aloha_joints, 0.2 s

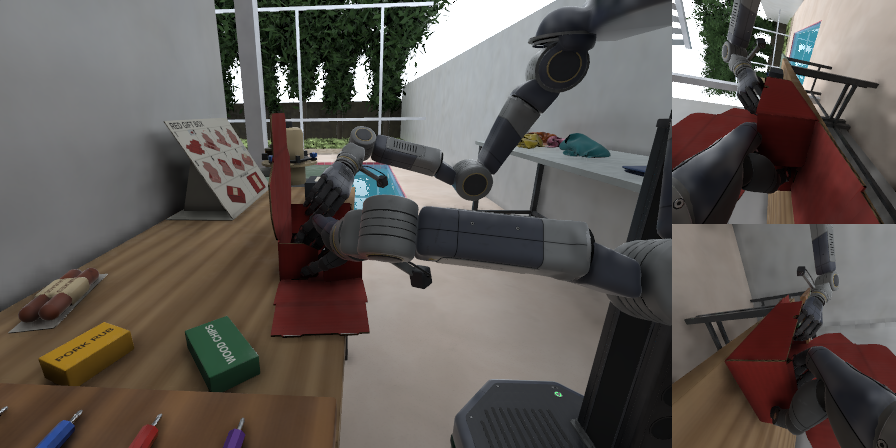R joints 11 35 -11 71 57 -75 -113, 618 -85 830, 64 20 -74, -19 98 10, 36, tips 12 20 124, 21 70 124, 4 71 124, -12 70 121, -27 72 109. L joints 38 33 -46 71 80 -59 -113, 607 124 802, 66 -22 -72, 5 97 -25, 0, tips 11 -41 124, 21 -55 125, 5 -54 126, -13 -55 122, -28 -60 109. Torso joints 526. Base. Camera 521 658 1064, 7 -95 -32, -100 -7 -1
[0.665, 0.578, -0.802, 1.240, 1.399, -1.024, -1.965, 0.00, 0.011, -0.041, 0.124, 0.021, -0.055, 0.125, 0.005, -0.054, 0.126, -0.013, -0.055, 0.122, -0.028, -0.060, 0.109, 0.183, 0.603, -0.199, 1.231, 0.999, -1.303, -1.981, 0.37, 0.012, 0.020, 0.124, 0.021, 0.070, 0.124, 0.004, 0.071, 0.124, -0.012, 0.070, 0.121, -0.027, 0.072, 0.109, 0.526, 0.000, 0.000, 0.000]

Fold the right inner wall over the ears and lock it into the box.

[0.661, 0.573, -0.803, 1.228, 1.403, -1.018, -1.983, 0.00, 0.015, -0.055, 0.120, 0.021, -0.044, 0.120, 0.004, -0.048, 0.122, -0.012, -0.052, 0.121, -0.028, -0.060, 0.109, 0.165, 0.544, -0.222, 1.300, 0.913, -1.227, -1.943, 0.19, 0.016, 0.031, 0.123, 0.021, 0.068, 0.124, 0.004, 0.070, 0.124, -0.012, 0.068, 0.121, -0.027, 0.071, 0.109, 0.526, 0.000, 0.000, 0.000]
